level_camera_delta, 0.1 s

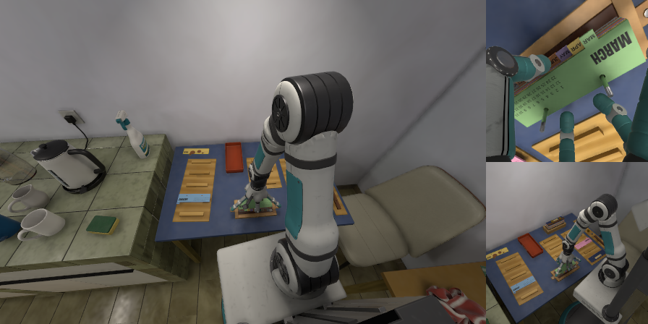R 61 786 395, -1 100 -1, -8 1 100, 64, tips 0 -40 146, 112 -37 129, 23 32 147, -24 32 147, -112 -37 130. Base. Camera 844, 0 77 64, 100 0 0

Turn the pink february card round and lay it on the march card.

R500470500500500500501t500500500i500500500m500500500r500500500l500500499
